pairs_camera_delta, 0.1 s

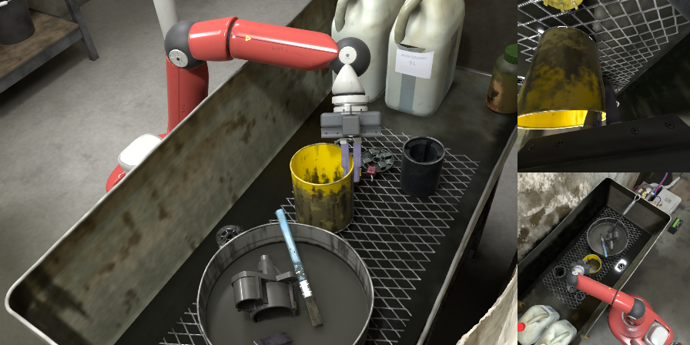R 178 6 978, 2 100 7, 99 -1 -17, 8. Camera 852, -12 -69 -71

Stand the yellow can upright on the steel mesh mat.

position x=+1 y=+6 z=+6 rotation rx=+0.1 ry=+0.0 rz=+0.0 grip=-8
